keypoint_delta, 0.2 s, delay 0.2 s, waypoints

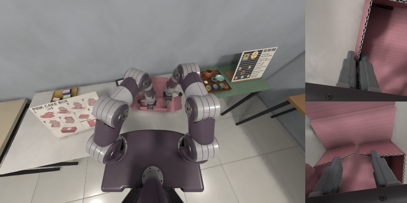R 131 782 464, 0 100 1, -6 1 -100, 51. L -17 799 396, 0 100 -1, 7 1 100, 10. Base. Head 0 60. Camera 861, 0 87 50, 100 0 0

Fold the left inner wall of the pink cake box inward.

R501507498500501491500499500 L479447508490500514506501490 B500501500
